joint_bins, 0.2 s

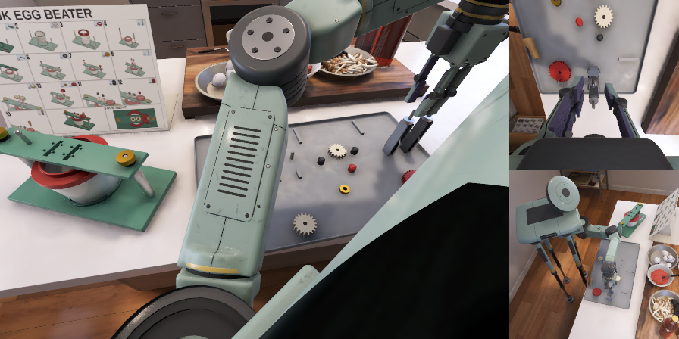R joints 46 118 83 65 67 107 3, 301 -572 158, 0 0 -100, 88 -48 0, 36. Torso joints 613. Base. Head -40 50. Camera 215 -49 422, 49 -41 -77, -64 -76 0

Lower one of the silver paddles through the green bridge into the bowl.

125 124 129 137 130 122 125 76 128 128 128 128 128 128
